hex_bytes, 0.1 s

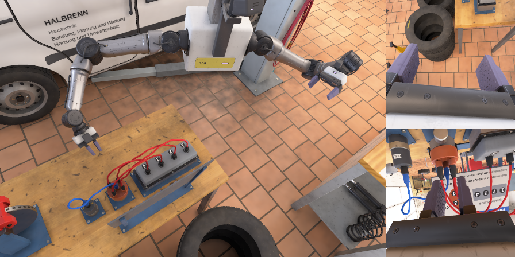R -329 1063 520, 55 65 -53, 71 -2 70, 23. L 662 787 742, -65 55 -53, -47 27 84, 94. Camera 1263, 9 84 53, 99 -11 0

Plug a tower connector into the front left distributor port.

8077F17F4800800800C15800800800800800800000
